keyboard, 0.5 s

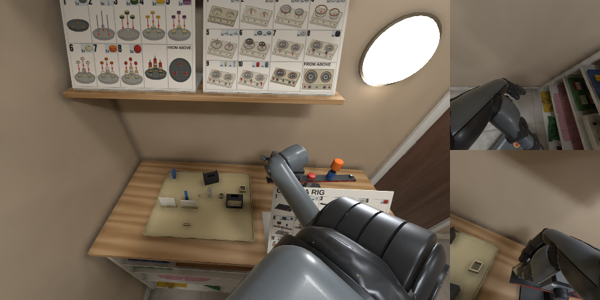R 201 569 502, -14 99 4, 24 -1 97, 9, tips 17 33 124, 24 56 123, 6 61 125, -14 43 57. L -357 930 -128, 41 60 69, 81 -59 3, 96, tips 17 13 122, 29 -106 123, 6 -107 125, -18 -107 121. Base. Head -40 42. Camera 1655, 0 67 74, 100 0 0

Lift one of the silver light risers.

R> a1 f1 x9 thumb 0 2 -1 index -1 -1 0 middle 0 -1 0
